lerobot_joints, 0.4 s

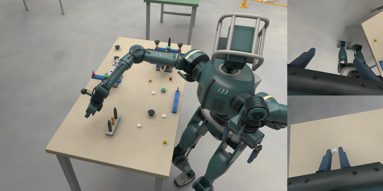R joints 100 44 -119 72 73 -61 -103, 633 -402 86, 39 -32 -86, -65 -76 -1, 21. L joints 3 123 30 120 -45 97 -139, 289 300 344, 0 0 -100, 0 -100 0, 110. Torso joints 406. Base. Camera 858 547 1065, -40 -63 -67, -85 53 1
{"right_j1.pos": 100.3, "right_j2.pos": 44.3, "right_j3.pos": -118.8, "right_j4.pos": 72.2, "right_j5.pos": 73.2, "right_j6.pos": -61.3, "right_j7.pos": -103.1, "right_grip.pos": 19, "left_j1.pos": 3.3, "left_j2.pos": 123.0, "left_j3.pos": 29.6, "left_j4.pos": 120.0, "left_j5.pos": -44.9, "left_j6.pos": 97.5, "left_j7.pos": -138.9, "left_grip.pos": 100, "t1.pos": 405.5, "forward.pos": 0.0, "left.pos": 0.0, "turn_left.pos": 0.0}

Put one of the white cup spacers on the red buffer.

{"right_j1.pos": 104.9, "right_j2.pos": 53.7, "right_j3.pos": -119.1, "right_j4.pos": 75.3, "right_j5.pos": 72.4, "right_j6.pos": -70.7, "right_j7.pos": -94.9, "right_grip.pos": 0, "left_j1.pos": 3.4, "left_j2.pos": 123.0, "left_j3.pos": 29.6, "left_j4.pos": 119.9, "left_j5.pos": -44.8, "left_j6.pos": 97.5, "left_j7.pos": -138.9, "left_grip.pos": 100, "t1.pos": 405.1, "forward.pos": -0.1, "left.pos": 0.0, "turn_left.pos": 0.0}
